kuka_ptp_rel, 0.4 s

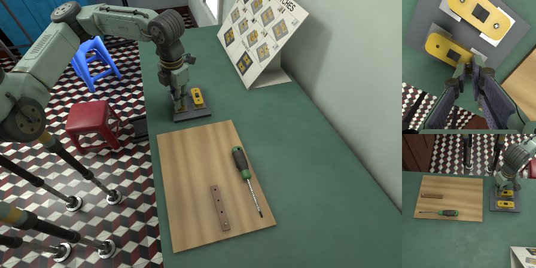R joints -80 97 77 118 -102 -98 101, 619 148 56, 1 0 -100, 64 -77 1, 10. Torso joints 546. Camera 650 -358 552, 5 58 -81, 99 -11 -2

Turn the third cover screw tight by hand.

PTP_REL {A1 -0.04, A2 3.98, A3 2.51, A4 -0.57, A5 -2.15, A6 4.08, A7 -46.34}
GRIP(21.1)
